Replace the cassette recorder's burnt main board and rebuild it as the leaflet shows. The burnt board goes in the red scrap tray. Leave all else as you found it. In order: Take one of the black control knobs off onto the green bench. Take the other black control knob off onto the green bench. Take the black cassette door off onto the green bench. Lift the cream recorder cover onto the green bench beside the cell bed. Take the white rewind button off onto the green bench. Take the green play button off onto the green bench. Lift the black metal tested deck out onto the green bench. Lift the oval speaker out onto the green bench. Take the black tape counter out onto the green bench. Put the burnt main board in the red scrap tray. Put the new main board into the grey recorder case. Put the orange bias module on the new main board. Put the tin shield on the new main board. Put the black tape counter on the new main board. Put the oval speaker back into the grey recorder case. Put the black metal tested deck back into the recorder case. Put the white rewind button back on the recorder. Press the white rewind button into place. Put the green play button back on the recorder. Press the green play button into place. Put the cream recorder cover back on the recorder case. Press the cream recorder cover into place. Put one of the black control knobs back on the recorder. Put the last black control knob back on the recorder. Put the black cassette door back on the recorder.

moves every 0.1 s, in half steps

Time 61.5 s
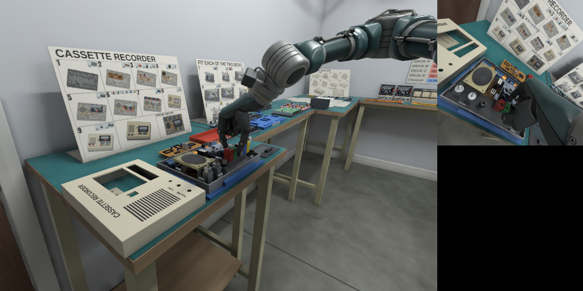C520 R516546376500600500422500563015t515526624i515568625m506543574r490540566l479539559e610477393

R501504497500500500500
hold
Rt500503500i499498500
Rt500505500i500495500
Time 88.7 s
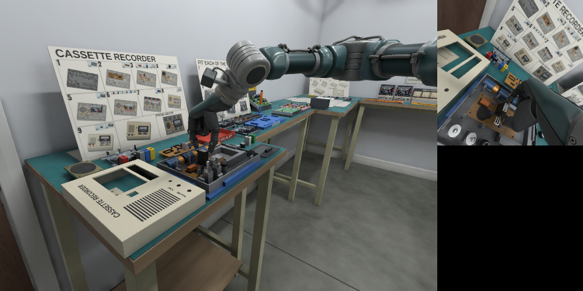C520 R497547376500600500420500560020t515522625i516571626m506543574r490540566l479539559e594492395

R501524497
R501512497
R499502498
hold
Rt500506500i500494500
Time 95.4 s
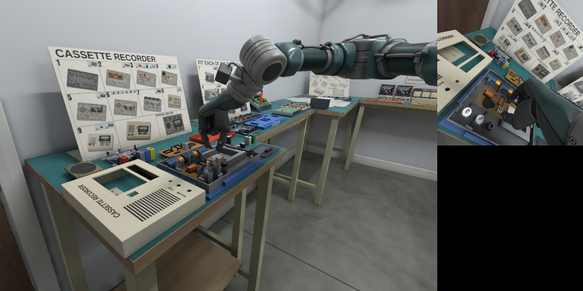C520 R503544372500600500420500560010t515529624i515564626m507543574r490540567l478539560e598491395

R501498497
hold
R501508497
R501530497
R500546496
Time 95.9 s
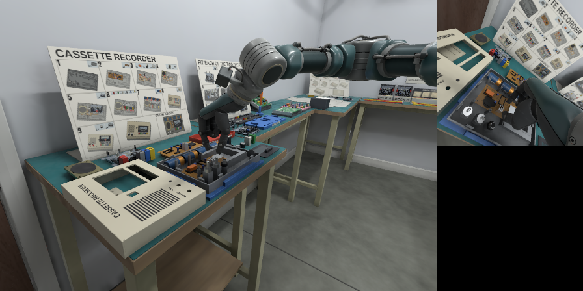C520 R503547372500600500420500560010t515529624i515564626m507543575r490540567l478539560e598493395

R498544496
R501532497
R501514497
hold
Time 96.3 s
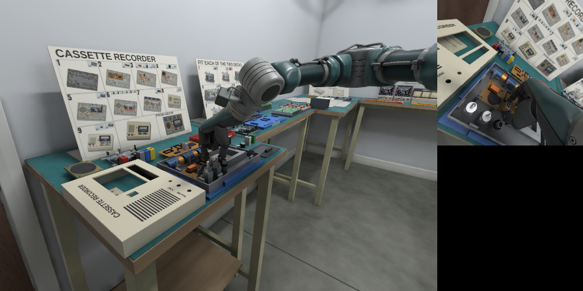C520 R503554371500600500420500560010t515529624i515564626m507543575r490540567l478539560e597496395

R499498498
Rt500505500i501494500
hold
Rt500505500i501493500
Rt500504500i500499499
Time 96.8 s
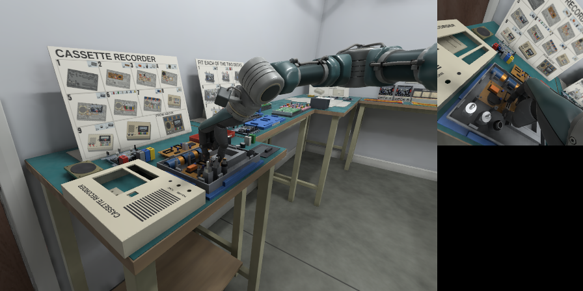C520 R503554372500600500420500560004t515533624i516561627m507543575r490540567l478539560e597496395

Rt500501499i501495498r500500499
Rt500505498i501490497m500500498r500500498l501500499
Rt501509497i502486496m500500497r500500497l501500497
Rt501511497i502486496m500500497r500500497
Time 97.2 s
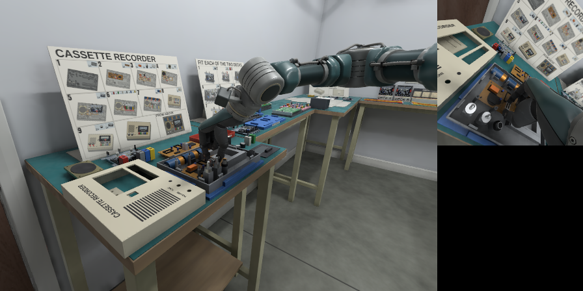C520 R503554372500600500420500560003t515533624i516559626m507544573r490540565l479539559e597496395

Rm500500497r500500497l501500497
Rm500500497r500500497l501500497
Rm500500497r500500497
Rm500500497r500500497l500500498
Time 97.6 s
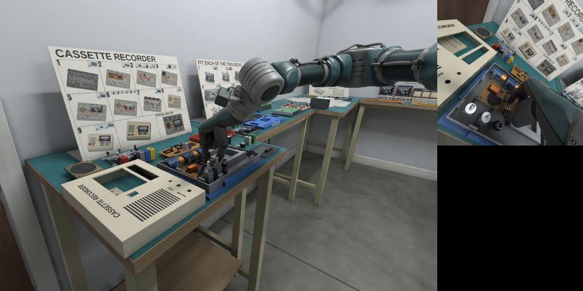C520 R503554372500600500420500560002t515534624i516559626m507544570r490540561l480539555e597496395

Rm500500497r500500497l500500498
hold
R501494497m500500497r500501498l500501498
R501492497
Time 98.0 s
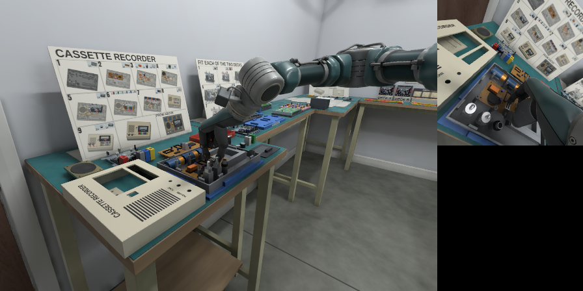C520 R503554372500600500420500560002t516534624i516559626m507544566r490540558l479539553e597496395

R501490497
R501488497m500501498r499501499l500501499
R500484496
R501480497
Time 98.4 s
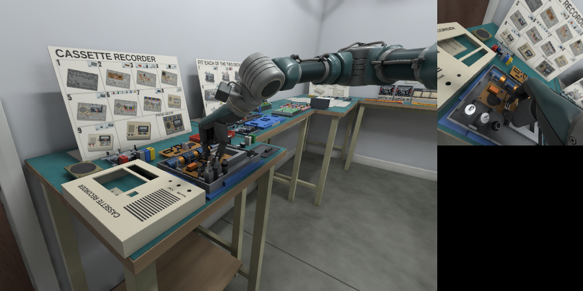C520 R503552372500600500420500560003t516534624i516559626m507545564r490541557l479540551e598495395

R501472497r500502499l500501500
R503462501
R500450504e506472499
R500452526
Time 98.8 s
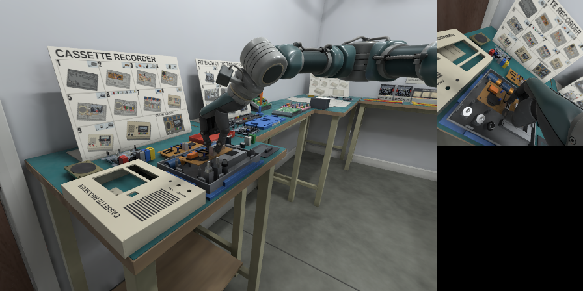C520 R503544372500600500420500560003t516534624i516559626m507545563r490543556l478542551e598491395

R500470565
R502490595
R501498608
R502498610
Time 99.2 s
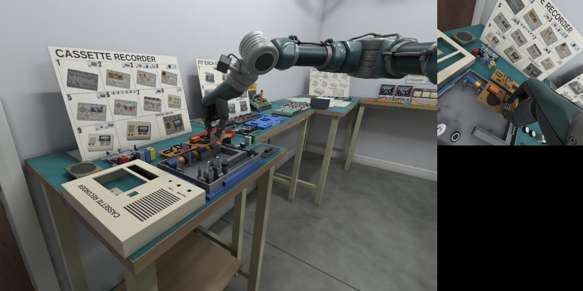C520 R504540390500600500420500560003t516534624i516559626m507545563r490543556l478542551e605491395

R502498610e517502499
R502498610e513496499
R502498610
R502498610
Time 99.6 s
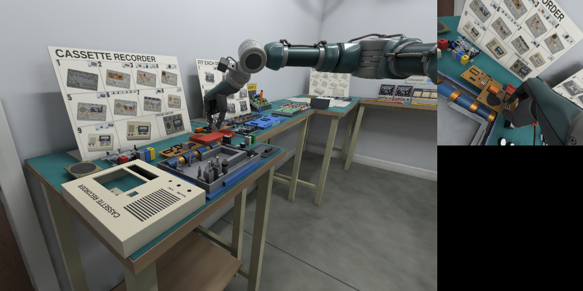C520 R504540415501600500420501560003t516534624i516559626m507545563r490543556l478542551e607491395

R501498608
R501510598
R502536575
R501556548
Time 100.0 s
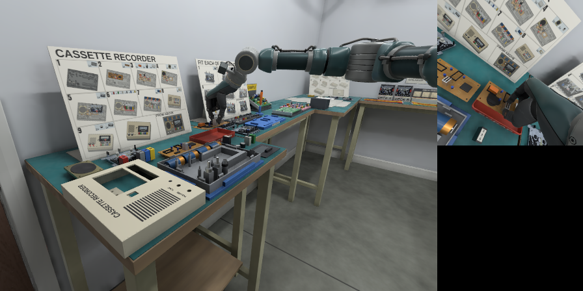C520 R504544436501600499420501560003t516534624i516559626m507545563r490543556l478542551e603493395

R500562520
R501554502e496518500
R501540497
R500524496
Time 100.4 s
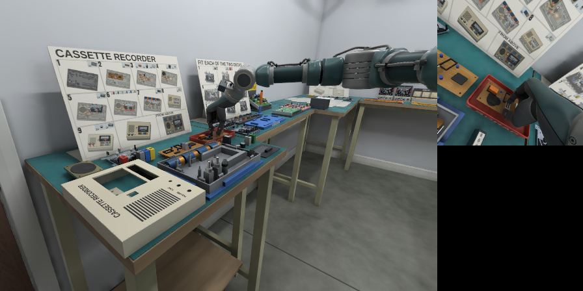C520 R505555439501600500420501560003t516534624i516559626m507545563r490543556l478542551e602497395

hold
hold
hold
Rt500509497i501490496
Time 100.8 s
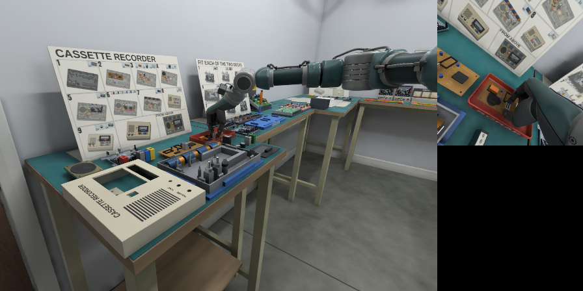C520 R504557439500600500420500560003t516534624i516559626m507545563r490543556l478542551e602498395

R501500497t500503499i500496499
Rt500499500i500501500
Ri500502500
Rt500499500i500502500
Rt500498500i500502500
Rt500496500i500503500
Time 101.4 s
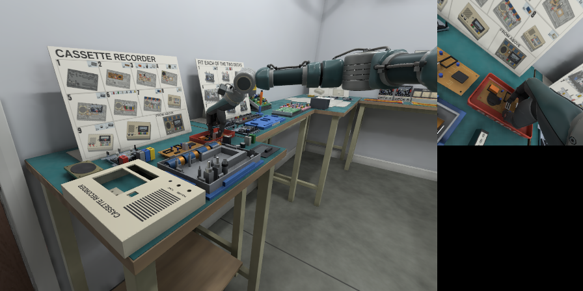C520 R505557439500600500420500560007t515531624i516562626m507545563r490543556l478542551e602498395

Ri500503500m500500501
Rt500499500i499503500m500501504r500500503l500500503
Rt500501500i499501500m500500505r500499504l500499503
R498496496m499499508r500498507l501498506
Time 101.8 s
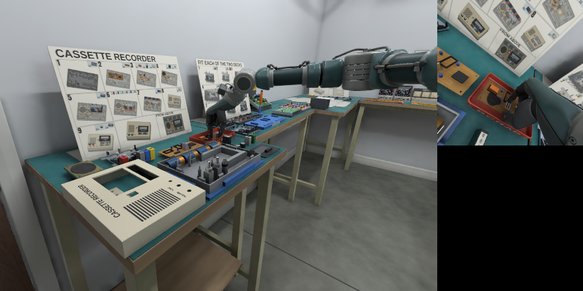C520 R505557439500600500420500560011t515529624i515565626m507545567r490542559l478541554e602498395

R498478496i500499499r500499504l500499503
R498456494i500500499m500500502r500500503l500500503
R489442479m500500502r500500502l500500502
R475440456
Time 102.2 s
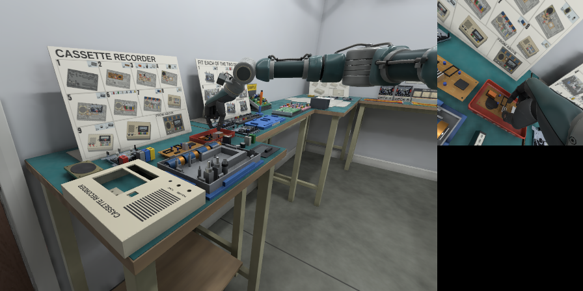C520 R503548436500600500420500560010t515530624i515564625m506544572r490541564l478540558e602496395

R461460434
R450484419m500500502r500499501l501500501e469484498
R446498414
R445498413r500499501l501499501
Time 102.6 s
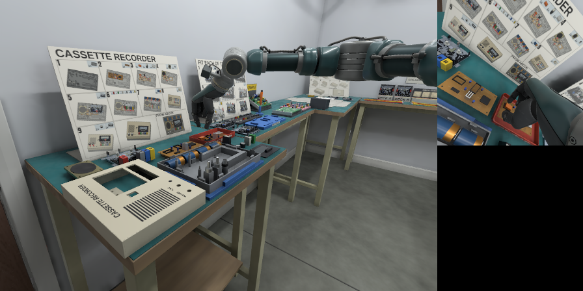C520 R492545420500600500420500560010t515530624i515565625m506544574r490541565l479540559e596492395

R450500415
R453500420r500500501
R462500436
R471500454e472498495
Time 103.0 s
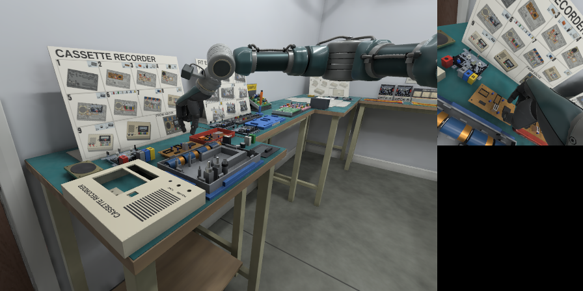C520 R483545405500600500420500560010t515530624i515565625m506544574r490540566l479539560e587492394

R484498474e483494496
hold
hold
hold
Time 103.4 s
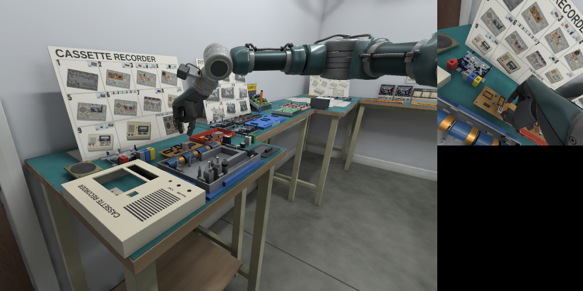C520 R481545403500600500420500560010t515530624i515565625m506544574r490540566l479539560e585492393

hold
hold
R502522495
R502542495
R503548497
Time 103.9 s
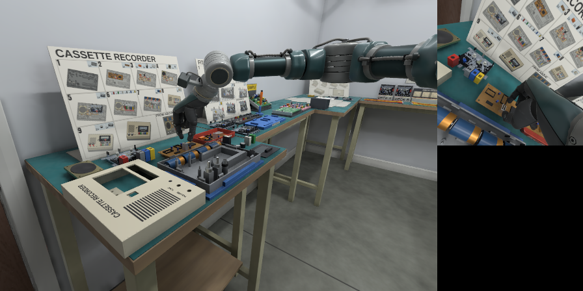C520 R482549403500600500420500560010t515530624i515565625m506544574r490540566l479539560e585494394

R501538497
R501522497
R501506497
hold
Rt500502500i500498500
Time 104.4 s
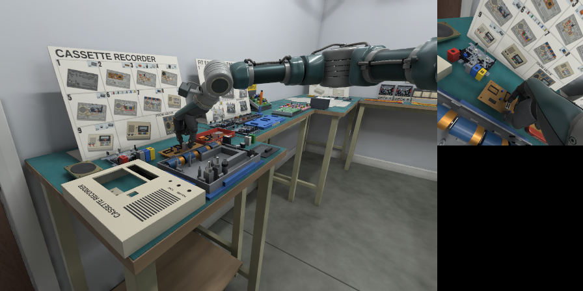C520 R482554403500600500420500560010t515530624i515565625m506544574r490540566l479539560e585496394

Rt499505500i500496500
hold
Rt500504500i501496500
Ri500496500
Rt501503499i501497499m500500499
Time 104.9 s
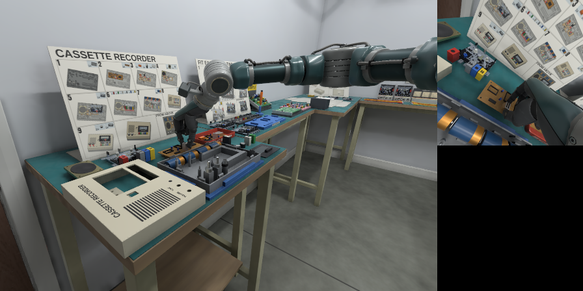C520 R482554403500600500420500560004t515534625i515561626m506544575r490540566l479539560e585496393

Rt501508497i501493497m500500497r500500498l500500498
Rt501511496i502490496r500500497
Rm500500497r500500497l501500497
Rm500500497r500500497
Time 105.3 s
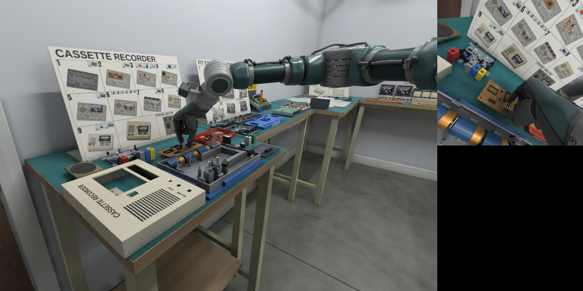C520 R482555403500600500420500560002t515535624i516560625m506544571r490540563l479539557e585496393

Rm500500497r500500497l501501497
Rm500500497r500500497
hold
R500496496m500500497r500500497l500500498
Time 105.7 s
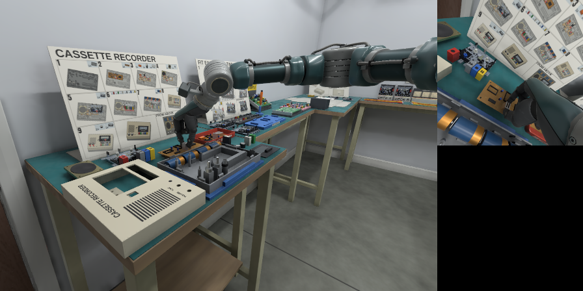C520 R482555403500600500420500560002t515535624i516560625m507544568r490540560l479540554e585496393

R500478496
R500458496m500500497r500501497l500500498
R509440485
R520436470m500500497l500501499e519470503
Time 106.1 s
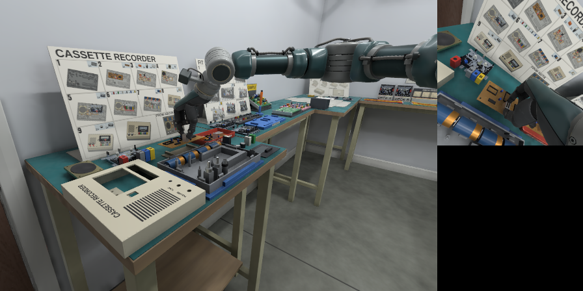C520 R483545401500600500420500560002t515535624i516560625m507544564r491541557l479540552e586493394

R536458447e530474504
R549484427m500501499r499501499l500501499e535486505
R556500417e539496505
R556500417e529498503
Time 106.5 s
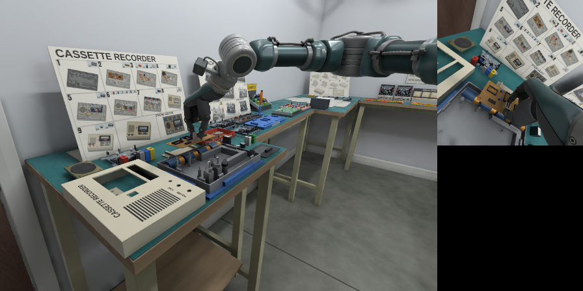C520 R493542386500600500420499560002t515535624i516560625m507545563r490542556l478541551e593490395

R553500421r500502499l500501500e525502502
R549500427e520502502
R537506445e513502501
R524510464e506500499
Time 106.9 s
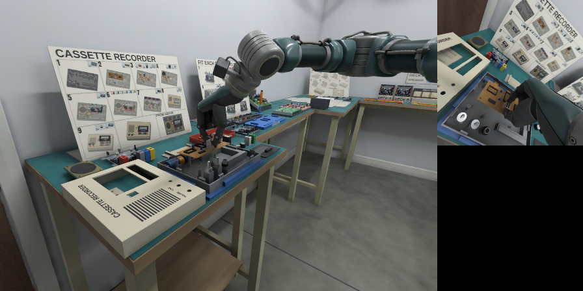C520 R502543373500600500420499560002t515535624i516560625m507545563r490543556l478542551e598489395

R512508482e504504500
hold
R501500497499500498500
hold
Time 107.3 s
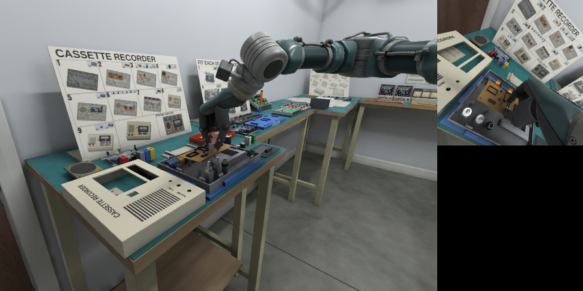C520 R503543372500600500420500561002t515535624i516560625m507545563r490543556l478542551e598490395

hold
R501504497503504503500
R501512497508506508500
R501520497
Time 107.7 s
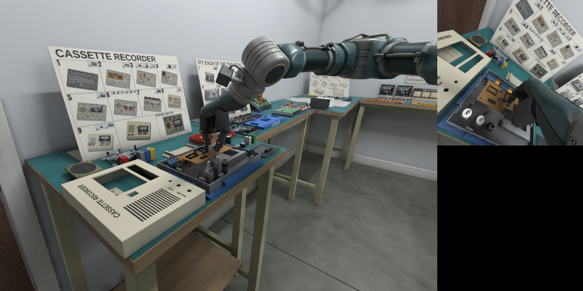C520 R503545372498600502422497562002t515535624i516560625m507545563r490543556l478542551e598491395

R501522497
R499524498500502500500
R499524498
R501522497
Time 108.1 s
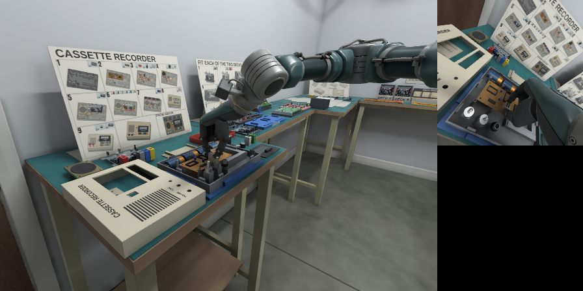C520 R503550372497600503423496563002t515535624i516560625m507545563r490543556l478542551e597494395

R501516497
R499512498
R499508498
R501506497
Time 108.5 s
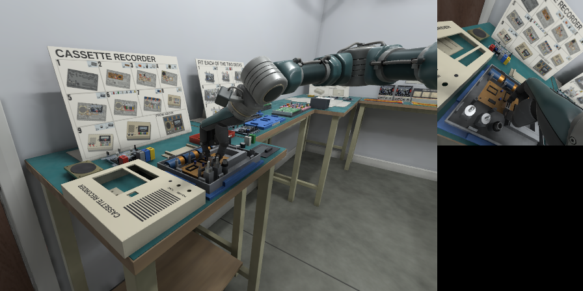C520 R503553372497600503422496563002t515535624i516560625m507545563r490543556l478542551e597495395

R501506497
R499508498
R499506498
hold
hold
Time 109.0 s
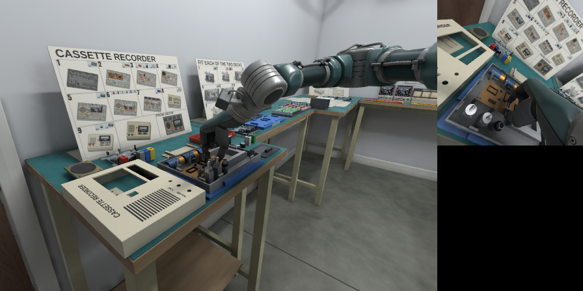C520 R503554372497600503422496563003t515534624i516561625m507545563r490543556l478542551e597496395

Rt501505499i500495499
Rt500499500i500499500
Ri500501500
Rt500498500i500501500
Ri500502500
hold
R501486497
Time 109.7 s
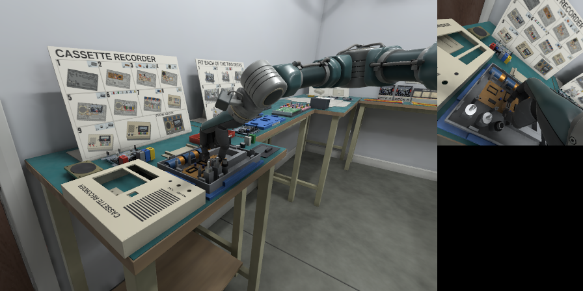C520 R503554372497600503422496563006t515533624i516563625m507545563r490543556l478542551e597496395

R499460498i500499500
R495450519t500498500i499500500m500500503r500499502l500500502
R488458558500498500500t500497500i499501500m500499507r500498506l501498505
R482476590m500497506r500498504l501497504e522482499
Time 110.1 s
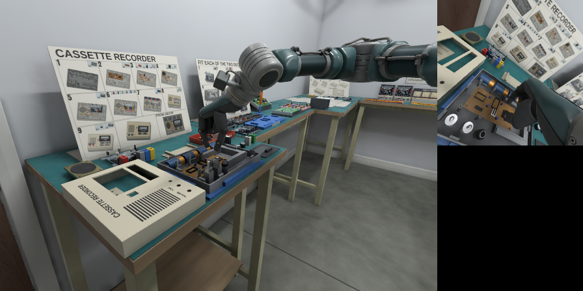C520 R502546380497600503422496563008t515530624i515564625m507544568r490542560l478541554e600493395

R480490605497498499500i500501500m500499506r500498506l501498505e520488500
R480496606m499501503r500499505l500500503e511496500
R480498606499498498500m499501503l500500503e500504500
R479496607m500500502r500500502e491502499
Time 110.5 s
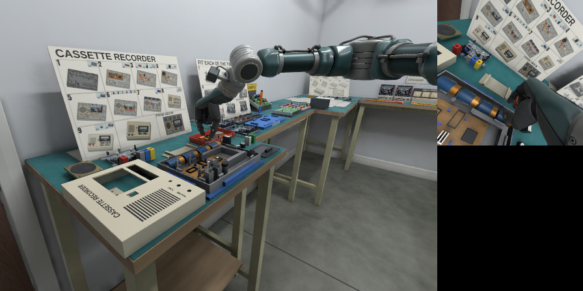C520 R498545404499600501421499562009t515530624i515564625m506544572r490540565l479539559e602491395

R479498607500498500500m500500502r500500501e480502500
R480498605500498500500m500500502
R481498602500498500500
R484510583500498500500
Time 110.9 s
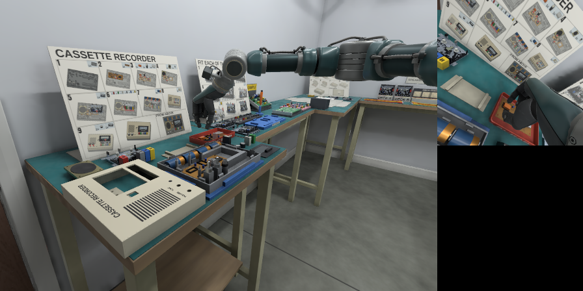C520 R493545427500600500420500560009t515530624i515564625m506544574r490540566l479539559e596492395

R489520555
R496524526
hold
hold
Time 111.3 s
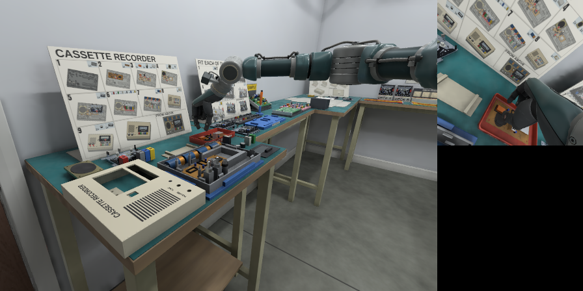C520 R492549432500600500420500560009t515530624i515564625m506544574r490540566l479539559e593495395

hold
hold
R499518498
R499538498
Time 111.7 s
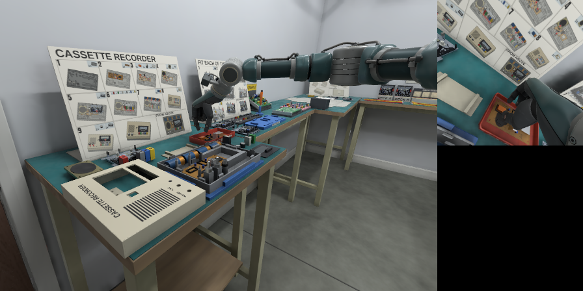C520 R492552432500600500420500560009t515530624i515564625m506544574r490540566l479539559e593495395

R499544498
R501536497e491510499
R501520497e497504499
hold
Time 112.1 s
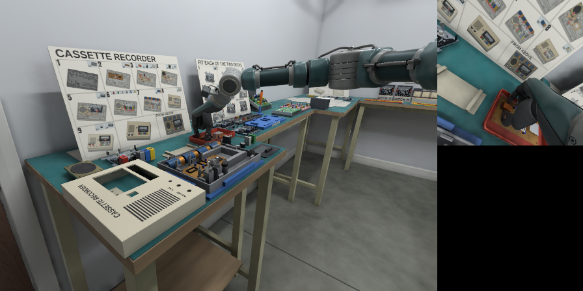C520 R492558432500600500420500560009t515530624i515564625m506544574r490540566l479539559e592497394

hold
Rt500501500i500498500
Rt500503500i500496500
Ri500496500
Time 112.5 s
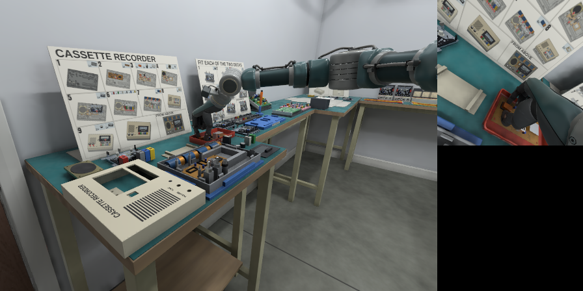C520 R492558432500600500420500560006t515531624i516562625m506544574r490540566l479539559e592498395

Rt500503500i500495500
Rt500503500i500496500
Ri500495500
Rt500503501i500499500
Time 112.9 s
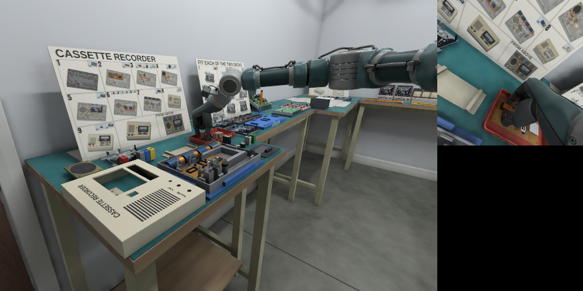C520 R492558432500600500420500560002t515534624i516558626m506544574r490540566l479539559e592498395

Rt501502499i501496498m500500499
Rt501507498i501492497m500500497r500500498l500500499
Rt501510496i502489496r500500497l501500497
Rm500500497
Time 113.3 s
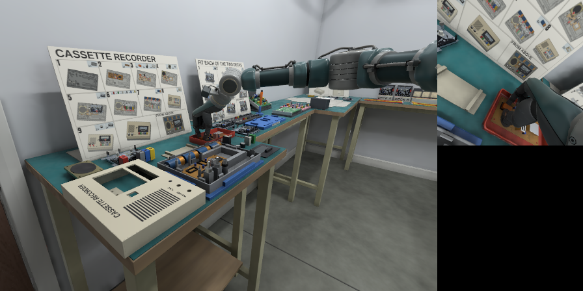C520 R492558432500600500420500560001t515534624i516557625m506544572r490540563l479539557e592498395

Rt501511497m500500497r500500497l501501497
Rt501510497m500500497r500500497
Rm500500497l500500498
Rm500500497r500500497l500500498
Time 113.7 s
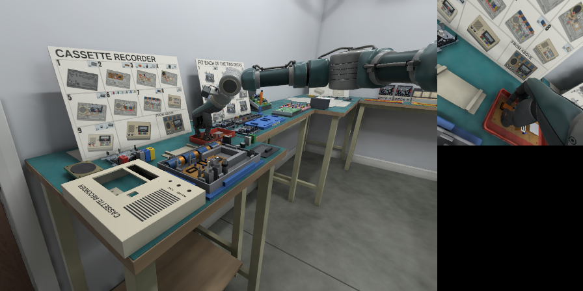C520 R492558432500600500420500560001t515535624i516557625m506544568r490540560l479540554e592498395

R501494497
R501474497m500500497r500501497l500501498
R499448494
R500432474m500500497l500501498
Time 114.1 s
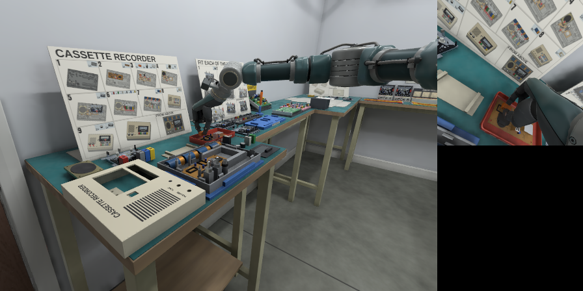C520 R492551432500600500420500560001t515535624i516557625m506544565r490541557l479541552e593496395

R499432448m500501498r499501499
R499456418
R499484396499500498500e509486501
R497500386m500500499r500502499l500501500e502486499
